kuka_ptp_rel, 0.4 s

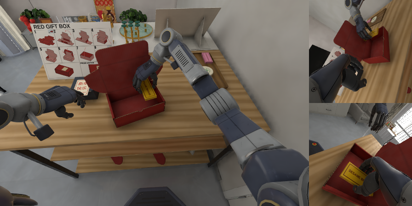R joints -1 70 -36 40 72 -98 -79, 568 13 116, 0 0 -100, -33 95 0, 50, tips 14 13 124, 21 78 125, 4 78 126, -12 78 122, -27 74 109. L joints 89 62 -72 128 69 -74 -9, 411 267 182, 24 9 -97, -81 57 -15, 32, tips 15 -23 124, 21 -70 125, 4 -71 125, -13 -71 122, -28 -73 110. Torso joints 540. Base. Head -3 52. Camera 109 -1 594, 61 -3 -79, -5 -100 0

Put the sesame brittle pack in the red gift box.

R: PTP_REL {A1 -2.22, A2 -2.97, A3 -3.05, A4 -6.28, A5 0.76, A6 6.45, A7 -6.45}
R: GRIP(34.7)
L: PTP_REL {A1 0.04, A2 0.03, A3 0.08, A4 -0.01, A5 0.12, A6 -0.03, A7 -0.04}
L: GRIP(31.7)
